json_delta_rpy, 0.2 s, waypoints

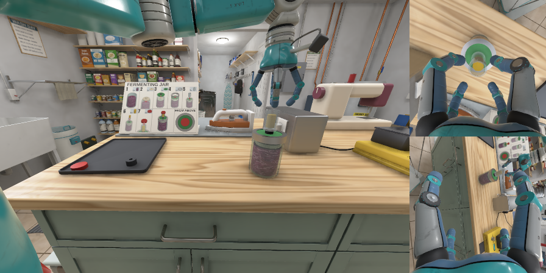R 374 -255 311, 15 83 -54, 98 -5 19, 126, tips 0 -73 123, 72 0 123, 0 72 123, -72 0 123. L 545 161 210, 0 -7 -100, -95 -32 2, 56, tips 0 34 123, 35 0 123, 0 -35 123, -35 0 123. Base. Head 40 19. Camera 148 60 243, 72 61 -33, 65 -76 0

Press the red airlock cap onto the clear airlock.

{"right": {"position": {"x": -0.4, "y": -0.1, "z": 0.2}, "rotation": {"roll": 0.0, "pitch": -0.1, "yaw": 0.0}}, "left": {"position": {"x": -13.0, "y": 16.2, "z": 22.5}, "rotation": {"roll": 0.6, "pitch": -4.6, "yaw": 3.0}, "thumb": {"thumb_x": 0.0, "thumb_y": 0.1, "thumb_z": 0.0}, "index": {"index_x": 0.1, "index_y": 0.0, "index_z": -0.1}, "middle": {"middle_x": 0.0, "middle_y": -0.6, "middle_z": -0.2}, "ring": {"ring_x": -0.1, "ring_y": 0.0, "ring_z": -0.1}}, "head": {"pan": -0.1, "tilt": 0.0}}
